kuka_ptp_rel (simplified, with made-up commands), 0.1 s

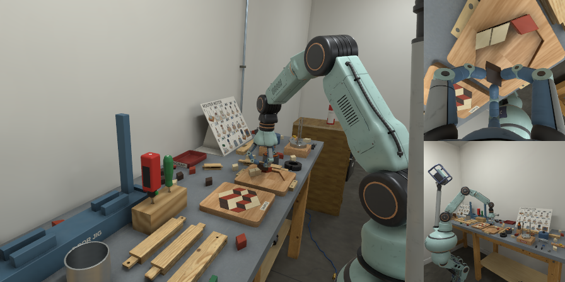R joints 32 25 93 7 54 122, 429 -272 80, 0 1 -100, -93 -37 -1, 28, tips 0 -24 133, 18 10 133, -19 10 133. Torso joints 233. Base. Camera -35 677 487, 59 -76 -29, -79 -62 2

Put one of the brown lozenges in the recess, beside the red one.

PTP_REL {A1 0.97, A2 1.59, A3 -2.46, A4 0.27, A5 0.67, A6 1.85}
GRIP(13.5)
